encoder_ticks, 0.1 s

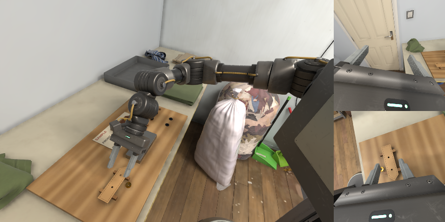R joints 72 29 -75 91 -57 -7 -106, 603 -61 928, 22 59 -78, 93 -36 0, 51. L joints 6 82 38 142 -60 -22 -80, 484 422 1274, 97 -16 -17, -22 -89 -40, 110. Torso joints 747. Camera 488 237 1400, -1 -80 -60, -99 -9 13
2869,2377,1190,3078,1395,1973,839,51,2111,2985,2475,3661,1363,1794,1141,110,747

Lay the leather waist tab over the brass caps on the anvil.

2871,2346,1177,3026,1402,2003,787,51,2111,2987,2475,3662,1364,1793,1142,110,747
